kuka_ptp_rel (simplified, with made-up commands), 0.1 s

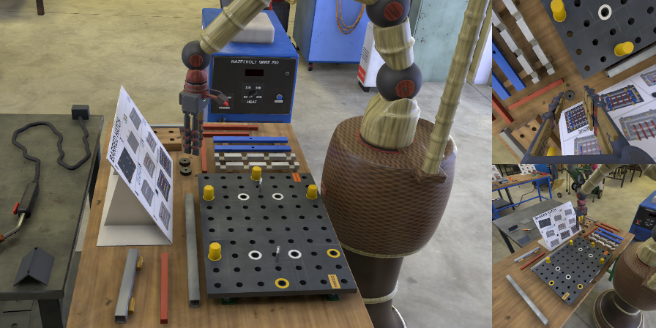R joints 4 20 29 89 1 42 22, 611 -36 125, -1 1 -100, 45 89 0, 38. Torso joints 287. Base. Camera 694 1383 933, -14 -84 -52, -99 12 7

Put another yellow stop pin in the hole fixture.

PTP_REL {A1 2.15, A2 0.52, A3 -0.25, A4 -0.70, A5 -0.27, A6 0.32, A7 -0.33}
